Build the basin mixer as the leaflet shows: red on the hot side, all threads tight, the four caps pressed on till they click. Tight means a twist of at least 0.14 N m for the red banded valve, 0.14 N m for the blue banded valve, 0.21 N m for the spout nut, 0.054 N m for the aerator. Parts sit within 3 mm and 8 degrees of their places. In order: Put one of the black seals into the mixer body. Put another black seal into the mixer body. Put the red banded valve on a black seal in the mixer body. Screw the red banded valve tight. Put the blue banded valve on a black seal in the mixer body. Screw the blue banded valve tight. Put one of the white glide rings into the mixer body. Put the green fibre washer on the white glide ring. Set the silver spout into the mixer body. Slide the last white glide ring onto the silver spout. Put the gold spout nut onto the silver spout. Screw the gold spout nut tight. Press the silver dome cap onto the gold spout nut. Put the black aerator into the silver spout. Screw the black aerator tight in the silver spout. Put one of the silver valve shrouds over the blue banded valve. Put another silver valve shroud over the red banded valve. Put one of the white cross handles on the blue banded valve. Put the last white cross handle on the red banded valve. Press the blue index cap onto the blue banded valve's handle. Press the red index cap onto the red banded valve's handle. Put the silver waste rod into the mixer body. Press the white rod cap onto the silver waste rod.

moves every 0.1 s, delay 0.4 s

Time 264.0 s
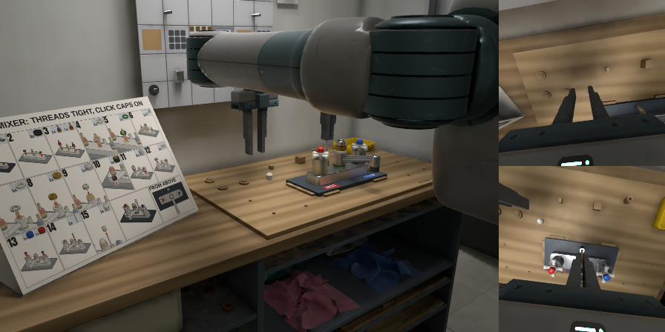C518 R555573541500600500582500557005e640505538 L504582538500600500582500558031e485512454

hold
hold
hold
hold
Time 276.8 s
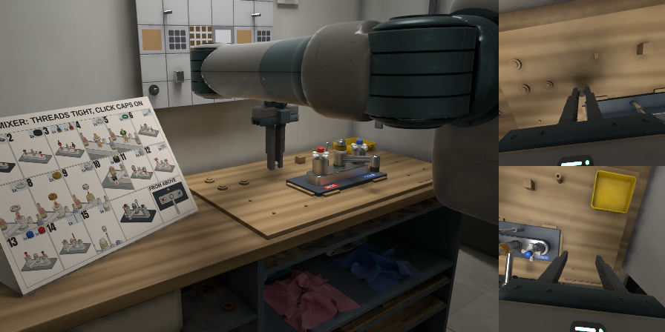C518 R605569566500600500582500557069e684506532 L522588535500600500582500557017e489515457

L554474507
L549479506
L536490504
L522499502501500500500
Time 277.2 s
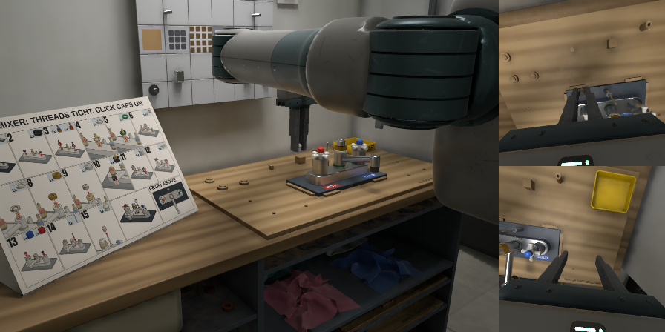C518 R605569566500600500582500557069e684506532 L539577538500600499582500558017e500509464

L510503500
hold
hold
hold
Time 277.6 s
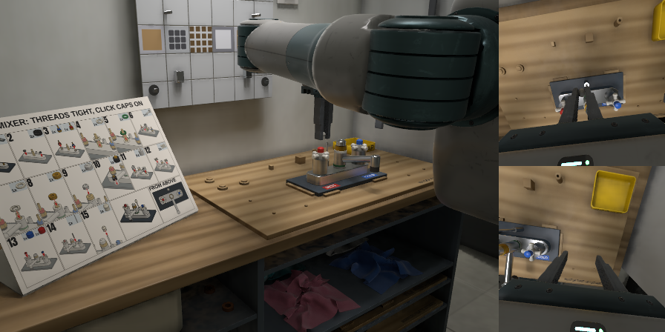C518 R605569566500600500582500558069e683506532 L553572540500600499582500557017e509507467

hold
hold
hold
hold
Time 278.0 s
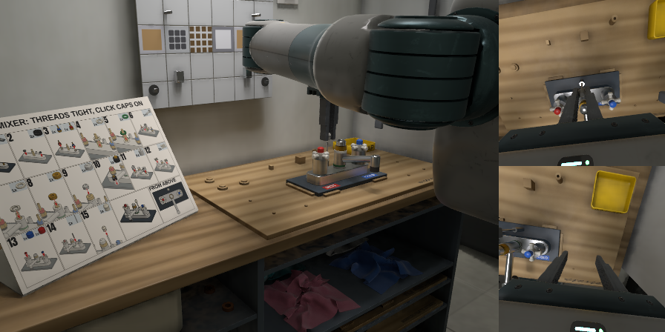C518 R605569566500600500582500557069e683506532 L556573541500600500582500557017e510507468

hold
L499501499
L499504499
L499507499
L500509499
L500510499
L500511499
L500510498
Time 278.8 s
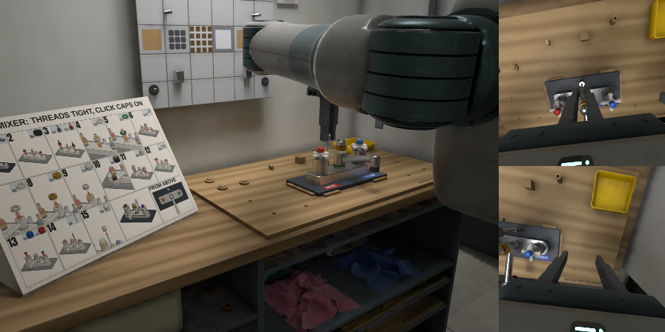C518 R605569566500600500582500557069e683506532 L556574541500600500582500558017e510508468

L500508498
hold
hold
L499508499
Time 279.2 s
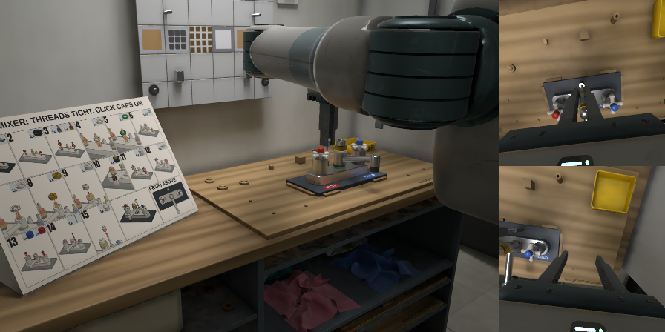C518 R605569566500600500582500557069e683506532 L556577541500600500582500558017e510510468

L499507499
L499504498
L499500498
hold
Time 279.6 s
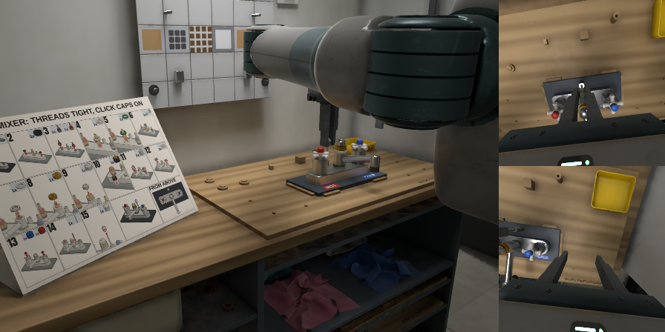C518 R605569566500600500582500557069e683506532 L556577541500600500582500558017e511510468

hold
hold
L500499498
hold
hold
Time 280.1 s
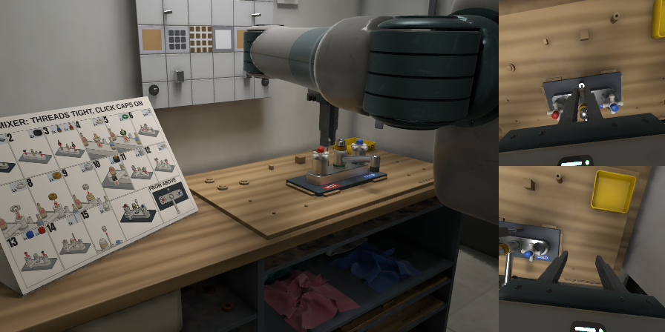C518 R605569566500600500582500558069e683506532 L556577541500600500582500558017e511510468

hold
L500499498500500500515
hold
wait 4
L499499499
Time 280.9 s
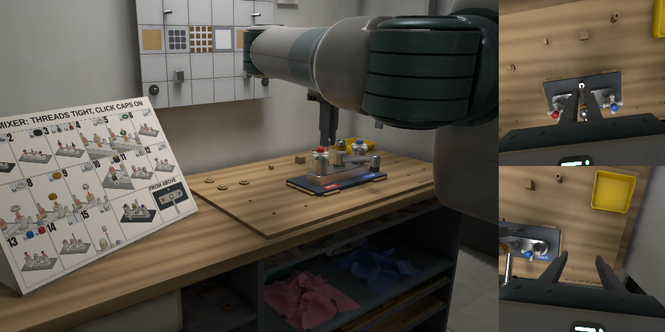C518 R605569566500600500582500557069e683506532 L556577541500600500582500557017e511510468

hold
hold
hold
L500492498
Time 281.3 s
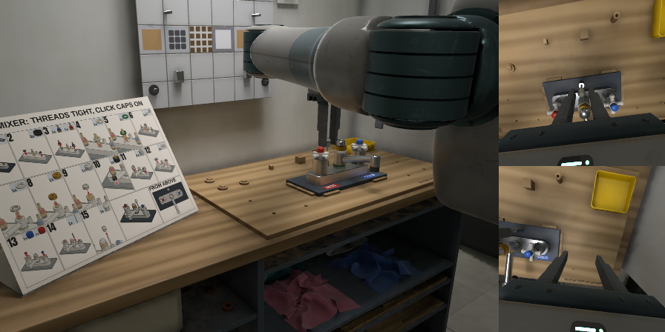C518 R605569566500600500582500557069e683506532 L556577541500600500582500557032e511510468

L500483497
L503470493
L507462487500500500540
L515459476500500500540
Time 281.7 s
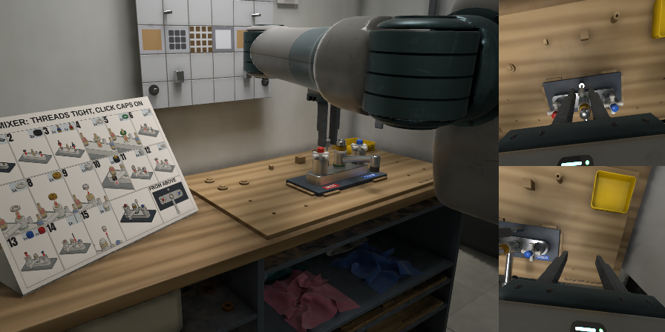C518 R605569566500600500582500557069e683506532 L556577541500600500582500558032e511510468

L523462465500500500540
L530466456500500500540
L533468451500500500538
L532470451
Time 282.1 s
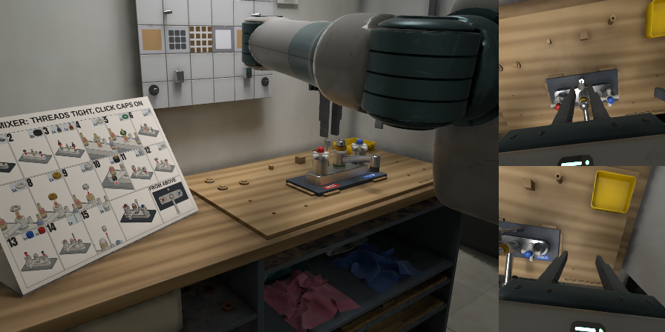C518 R605569566500600500582500557069e683506532 L558566538500600500582500558061e509503467

L530473454
L523479463
L516485473
L509491484
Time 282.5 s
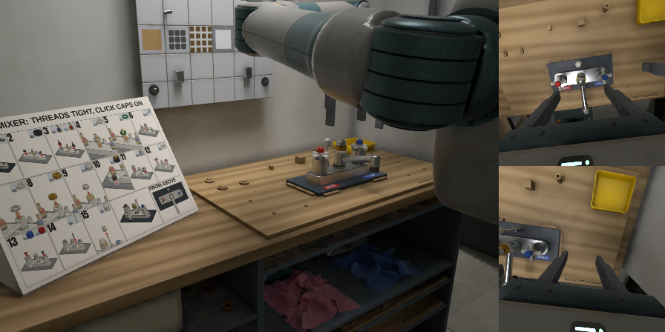C518 R605569566500600500582500557069e683506532 L568556524500600501582500558110e506497465

hold
hold
L501499497
hold
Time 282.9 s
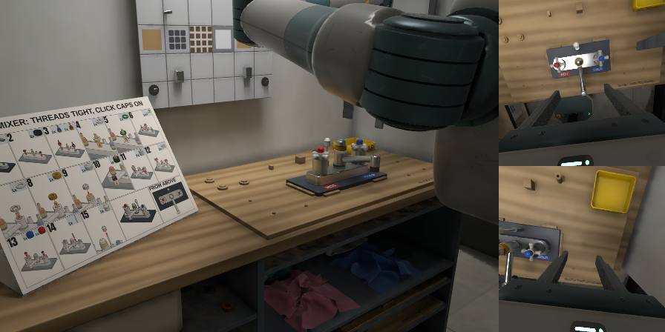C518 R605569566500600500582500557069e683506532 L574551515499600501582500558110e506493464

hold
hold
hold
hold
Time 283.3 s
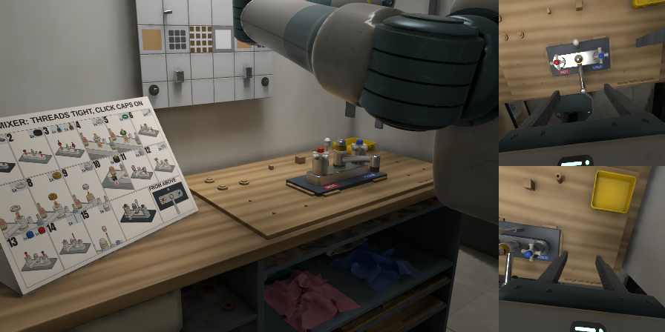C518 R605569566500600500582500558069e683506532 L574550514500600500582500558110e506493464

hold
hold
hold
hold
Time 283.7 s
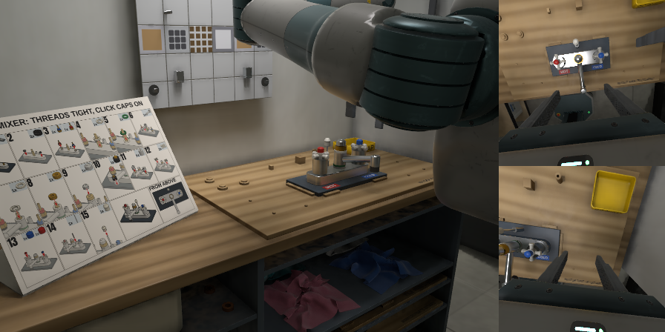C518 R605569566500600500582500558069e683506532 L574550514500600500582500558110e506493464

hold
hold
hold
hold
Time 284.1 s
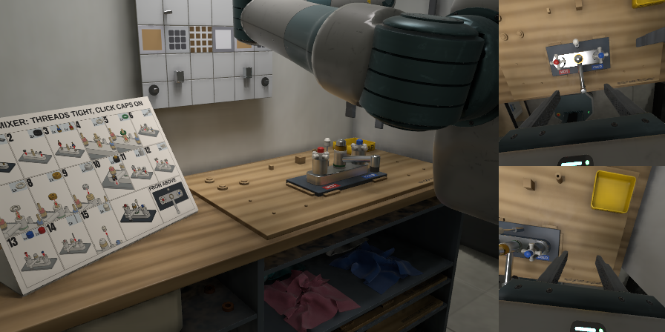C518 R605569566500600500582500558069e683506532 L574550514500600500582500558110e506493464

done
